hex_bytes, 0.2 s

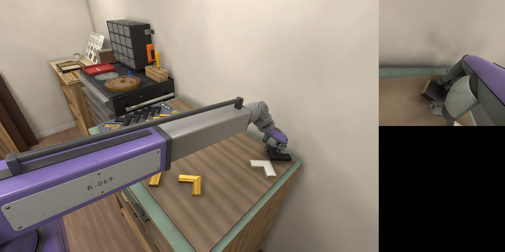R 372 551 627, 1 100 0, 100 -1 -4, 30, tips 15 23 122, 21 68 123, 3 68 125, -8 32 78, -19 33 70. Base. Camera 590, 0 57 82, 100 -1 0

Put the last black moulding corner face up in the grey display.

8436A36CD80380368CD678168637DB800800800800800800800800800800800800800800800
